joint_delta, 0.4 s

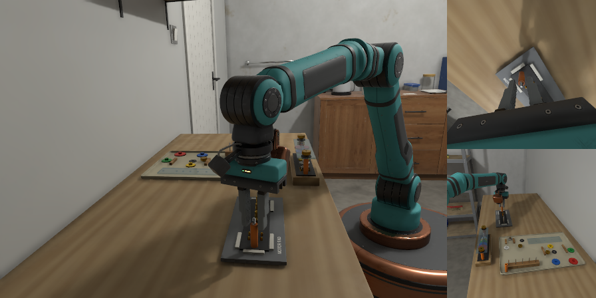R joints -38 30 68 0 82 166, 764 546 869, 0 0 -100, 79 -62 0, 22. Camera 871 1058 1160, -10 -96 -27, -99 12 -5

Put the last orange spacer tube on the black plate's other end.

R533426587500486467500
